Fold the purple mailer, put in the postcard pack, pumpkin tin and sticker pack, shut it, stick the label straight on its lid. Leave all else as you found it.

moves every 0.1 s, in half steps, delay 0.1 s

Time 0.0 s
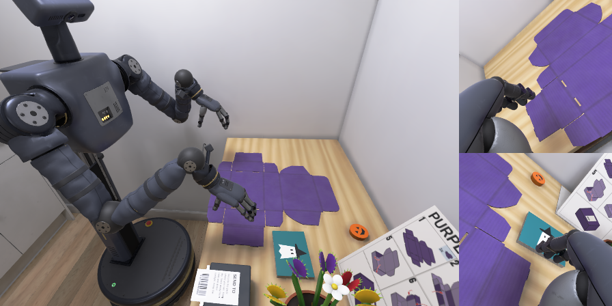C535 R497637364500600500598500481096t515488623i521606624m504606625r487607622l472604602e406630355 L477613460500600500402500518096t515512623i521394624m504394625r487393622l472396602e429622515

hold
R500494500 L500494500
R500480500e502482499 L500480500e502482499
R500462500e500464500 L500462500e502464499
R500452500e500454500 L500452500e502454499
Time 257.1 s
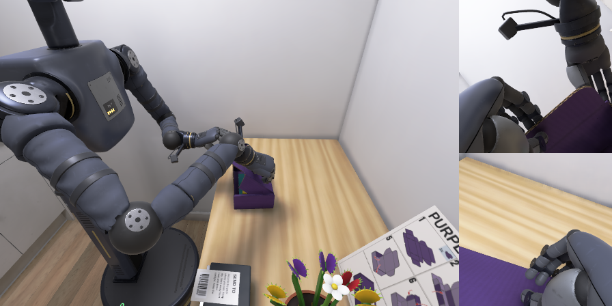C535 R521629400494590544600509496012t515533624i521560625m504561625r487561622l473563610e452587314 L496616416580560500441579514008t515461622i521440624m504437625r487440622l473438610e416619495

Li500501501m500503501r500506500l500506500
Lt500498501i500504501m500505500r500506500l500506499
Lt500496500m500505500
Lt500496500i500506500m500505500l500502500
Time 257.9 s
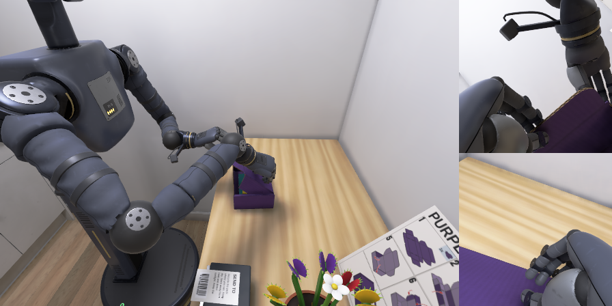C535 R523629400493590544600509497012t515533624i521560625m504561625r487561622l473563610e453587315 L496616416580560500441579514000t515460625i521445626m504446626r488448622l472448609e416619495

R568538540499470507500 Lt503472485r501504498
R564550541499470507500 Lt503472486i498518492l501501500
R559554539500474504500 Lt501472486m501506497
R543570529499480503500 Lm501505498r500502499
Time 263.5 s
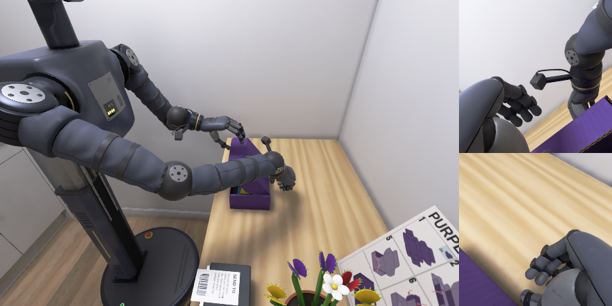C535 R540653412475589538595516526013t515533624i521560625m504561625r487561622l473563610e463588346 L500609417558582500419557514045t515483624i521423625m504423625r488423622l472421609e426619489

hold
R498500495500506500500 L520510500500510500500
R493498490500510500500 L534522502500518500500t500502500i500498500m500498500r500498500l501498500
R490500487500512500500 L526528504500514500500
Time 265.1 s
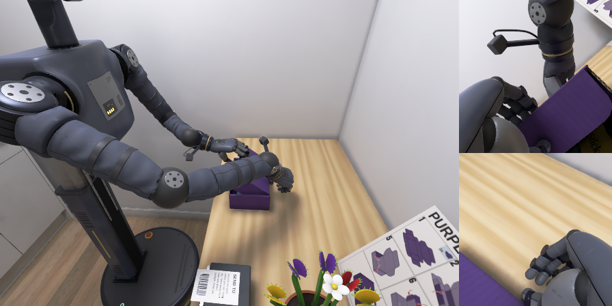C535 R539652410478589540597516518011t515535624i521560625m504561625r487561622l473563610e462588340 L505634417557582495421557521034t515475623i521426625m504426624r488424622l472422609e419618495

L486542502t501511501i500497501
L489526500
L497510499t500499500r500502500l500502500
L502502499t499489499i500504499m500501500r500505500l500505500
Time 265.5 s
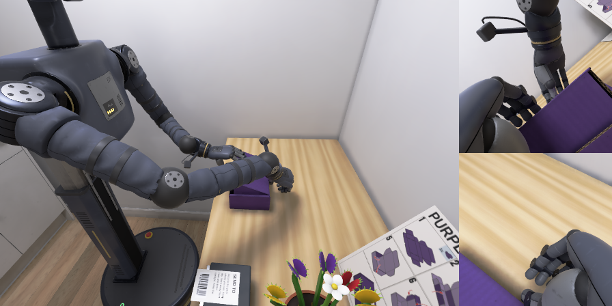C535 R539652410478589540597516517012t515534624i521560625m504561625r487561622l473563610e462588340 L503641417558581495421558521054t516490625i521421626m504423625r488423622l472421609e414620495

Lt500487499l500504500
Rt499495501 Li500505499m500502500
Lm500503500
Lt500493500i500505500r500502499
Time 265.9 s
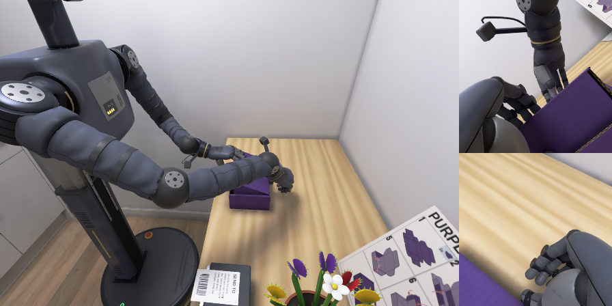C535 R539652410478589540597516517012t515533624i521560625m504561625r487561622l473563610e462588340 L503641417558581495421558521048t515485624i521421625m504423625r488427622l472425609e414620495

hold
hold
Lm500501500
Rt500497500 L500502500501500502500t500495500i500503500r499500500
L496504500502502514500t500499500i500501500m500501500r500500501
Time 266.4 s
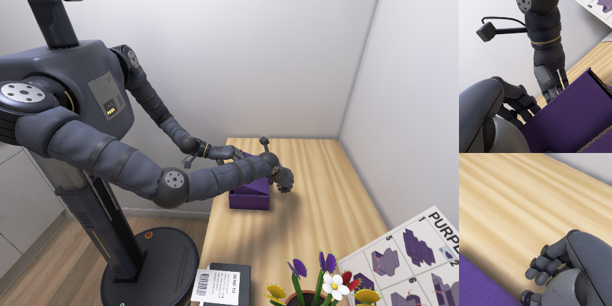C535 R539652410478589540597516517013t515533625i521560625m504561625r487561622l473563610e462588340 L503641417558581495421558521047t515484625i521422626m504424625r488428621l472425609e414620495

R497494499 L492508501502502525500t500501500i500499500m500499500r500499500l500499500
R502470495500502500500 L489510500503502531500t500502500i500498500m500499500r501498500l500498500e531490506
R504444489r500501500 L489514500504500533500i500500499r500499499e536490502
R496428482499502498500t500500501 L491518500504500533500i500501500m500501500r500499500e531492495
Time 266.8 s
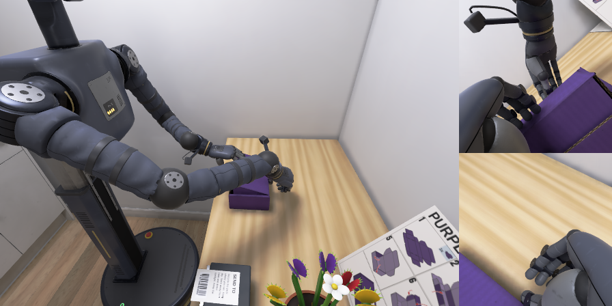C535 R539650409478589540597516517014t515531624i521560625m504561625r487561622l473563610e462587339 L501642417546589496414546523051t516486625i521419626m504421625r488427621l472424609e418619496

R483430471498502495500t500501500i500502500m500501500r500502500l500501500 L493524499503500531500i500501500l500499500
R462448449494502492500r500501500 L495524498502500523500
R449468429491500491500t500500499i500502500m500502500r500502500l500502500 L496520500501500513500m501504499
R441480417491500489500 L497512499
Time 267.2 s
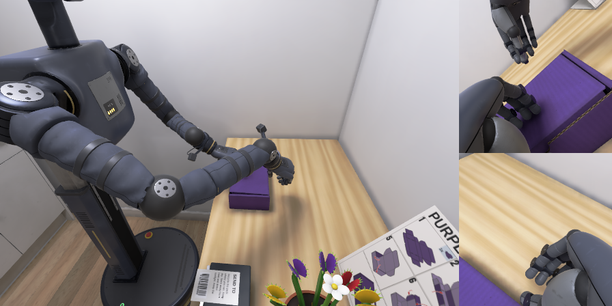C535 R535636403482591539598513515015t515531625i521562625m504561625r487562622l473564610e461583326 L499647417526596497406526523053t515487625i521420625m504419626r488426621l472423609e423617494

R438482416492502486500t500498500i500502500m500503500r500502500l500502500 L500500500501500502500m501504499
R438484416490502487500m500502500 L500476500501502506500i500501500m500503500
R439484418491500489500t500497500i500503500m500502500r500502500l500503500 L501450502501500508500t500498499m499500500r500495500l500496500
R441484417491500489500i500502500r500502500e436476419 L503438507501498508500i500501500
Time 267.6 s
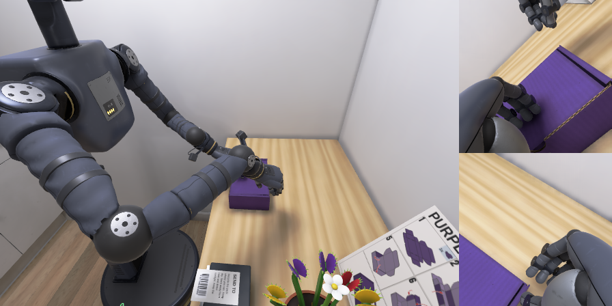C535 R523633385492594532599504513019t515530624i521564625m504564625r487564622l473566610e449582305 L498646417523597498406522524051t515487625i521420625m505423625r488426621l472423609e424617494

R438484416490502487500t500497500i500502500m500502500r500503500l500503500e434470425 L504444520500496509500m500499501r500498500l500499500
R438486416490502487500m500502500r500502500 L509454544499492507500t500495500i500503500m500502500
R438486416491500489500t500498500i500502500m500503500r500502500l500502500 L512464567499486503500t499496500i500504500m500504500r500503500l500504500
R441484417491500489500i500502500 L514472581499482503500t500493500m500502500r500503500e496480545
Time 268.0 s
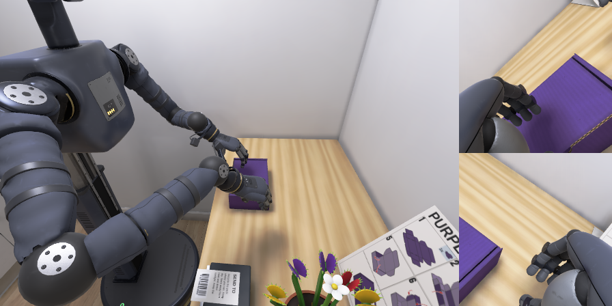C535 R511629366502597525599495512024t515527624i521566625m504566625r487567622l473569610e434577289 L499635422517599498404517521048t516484624i521421625m504422625r488422621l472420609e429615496

R441484417490502487500t501498500i500503500m500502500r500502500l500502500 L515476588499480503500t501486498i500508499m500504499r500505500l500504500e494476551
R438486416490502487500 L518474589499480503500t500499500i500502500m500501500
R444486424491502489500m500501500 L516476589499480503500t500493499i500506500m500504500r500505500l501504500
R466492454t500499500 L516474589499480503500t499502501i500502500
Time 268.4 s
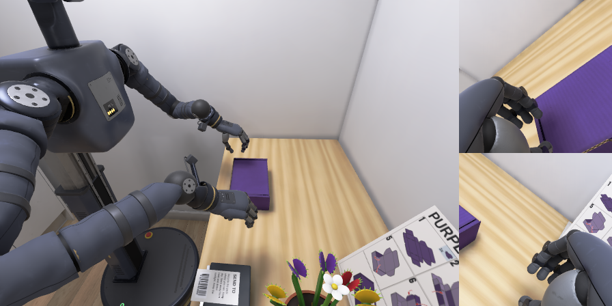C535 R498626348512598518598486511029t515525624i521569625m504569625r487569622l473571610e416568276 L502629440515599500401515507031t516473623i521428625m504426625r488427621l472425609e427610506

R489498485 L514478581499482503500t499503501i501500500m500501500
L510488548t500493499i500505499m500502500l500501500
L505498515t500501500i500501500
Lt500495499i500503500
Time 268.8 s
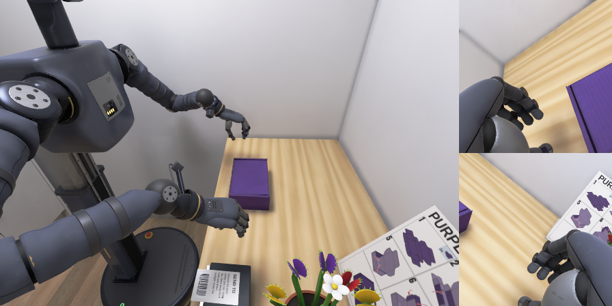C535 R494625342514598516598484511030t515524624i521569625m504569625r487570622l473572610e409563274 L505625456514599500401514495030t515474624i521430625m504428625r488430621l473428609e425606514

Lt500505501i500498501
hold
hold
L501500502t500501500
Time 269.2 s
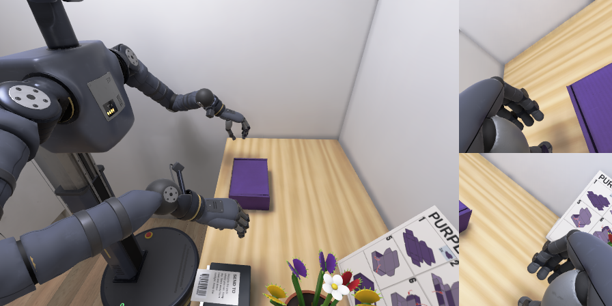C535 R494625342514598516598484511030t515524624i521569625m504569625r487570622l473572610e410563274 L505625455514599501401514495029t515474624i521431626m504430625r488430621l473428609e425606514

R501498502 L501498502
hold
hold
hold
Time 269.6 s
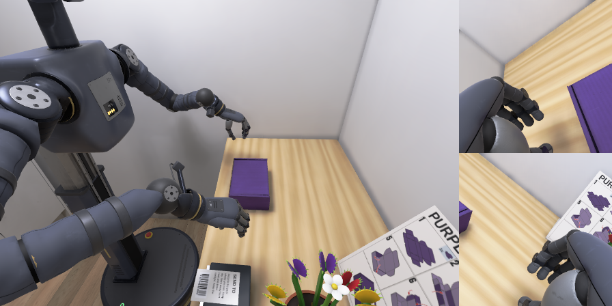C535 R494625342514598516598484511030t515524624i521569625m504569625r487570622l473572610e410563274 L505625456514599501401514495030t515475624i521431626m504430625r488430621l473428609e425606514

hold
Rt499495501i499506501m500495497r500499499
Rt500484502i498518502m501483485r501486492l501495499
Rt500475501i496526501m502475465r502472472l505478487
Rt501473498i495525498m501482462r502474458l507467466
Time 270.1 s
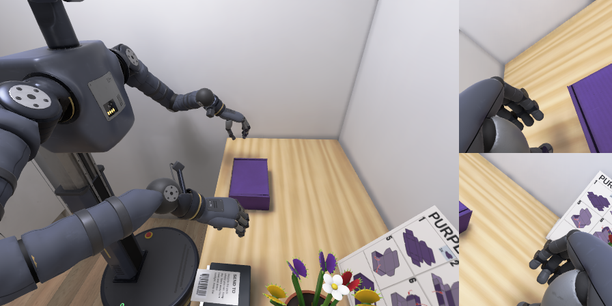C535 R494625342514598516598484511040t515514626i520582627m505556615r488560616l473568609e410563274 L505625456514599501401514495030t515475624i521431626m504430625r488430621l473428609e425606514

Rt500478497i496518496m501493468r502487457l504476457
Rr501498474l501491467
Rm501500492l500500484
Rr500501497
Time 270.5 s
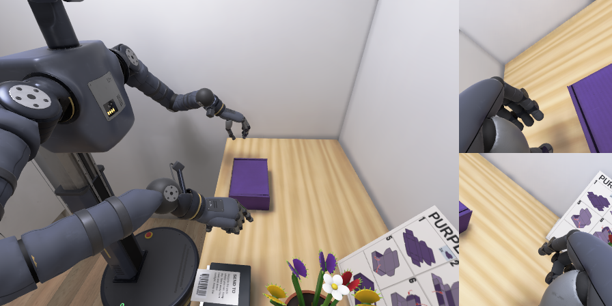C535 R494625342514598516598484511071t515488623i515605624m506544576r490540568l478538564e410563274 L505625456514599501401514495030t515475624i521431626m504430625r488430621l473428609e425606514

Rr500500498l500501497
Rr500500499
R497500499499500498500t500509502i500491502
R488500492499500494500t500517502i500483502l501500500
R477500484500500489500t500515501i500484501
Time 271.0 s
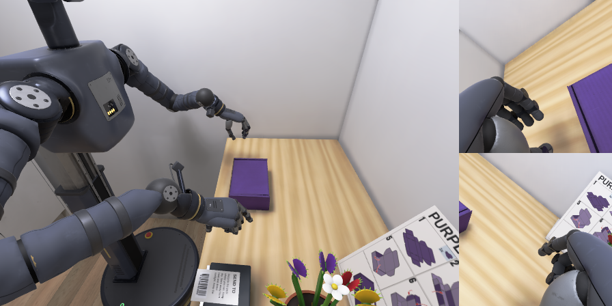C535 R494625342515598516598483511064t515492624i515600625m507544574r490540566l478539559e409563274 L505625456514599501401514495030t515475624i521431626m504430625r488430621l473428609e425606514

R473500479499500487500t500510500i500489500
R472502482499502487500t500509500i500490500
R472502482500502489500t500511500i500489500
R474500481500500489500t500510500i500489500
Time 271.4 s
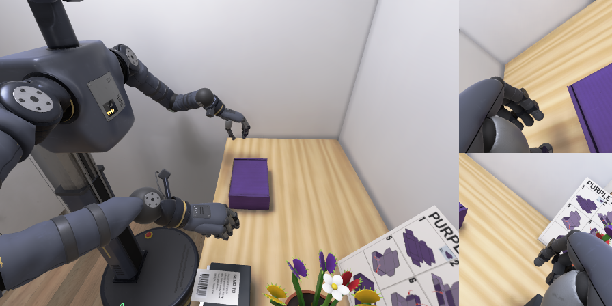C535 R489625338524596515596475510040t515508625i515582626m507544574r490540566l479539560e403560272 L505624456514599501401514495030t515475624i521431626m504430625r488430621l473428609e425606514

R476500480499500487500t500508500i500488500
R474502481499500487500t500508500i500494500
R472502482499500487500t500509500i500494500
R472500482499500487500t500502499i500495499
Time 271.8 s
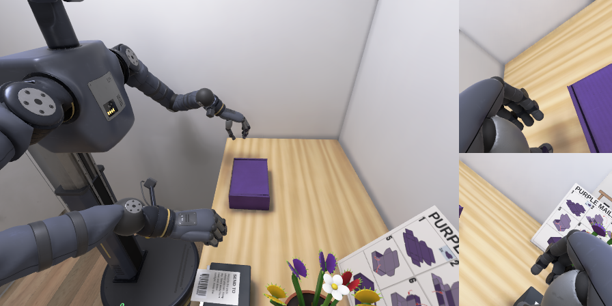C535 R484625333532594514594466511023t515520625i515571626m507544574r490540566l479539560e397554270 L505625456514599501401514495030t515475624i521431626m504430625r488430621l473428609e425606514

R474500481500502489500t501511497i502484496m500500498r500500498l500500498
R476502480500502489500t500503499i500497499m499500500r500500499l500499500
R474502481499500487500t501511498i501492498m500500498r500500498l500500499
R474502481499500487500t500498501i499508502m500500501r500500501l500500501
